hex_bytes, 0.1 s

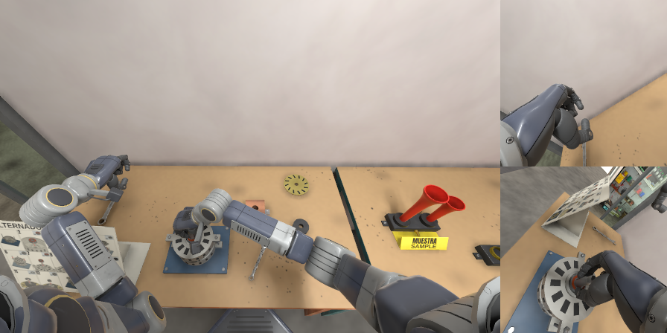R -199 667 261, 2 100 0, -98 2 19, 18, tips 15 29 124, 23 61 124, 6 63 124, -10 40 66, -22 39 60. L -388 501 385, -1 91 40, 0 40 -91, 10, tips 17 -29 106, 18 -65 108, 6 -43 74, -10 -40 66, -21 -39 59. Base. Head 0 50. Camera 811, 0 76 64, 100 0 0

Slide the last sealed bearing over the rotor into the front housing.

8018007F7800800800B258027EC7FF8018308017FA8297FA800800800800800800800800800800800800E52800800800800800800800800800800800800800800800800800800800800
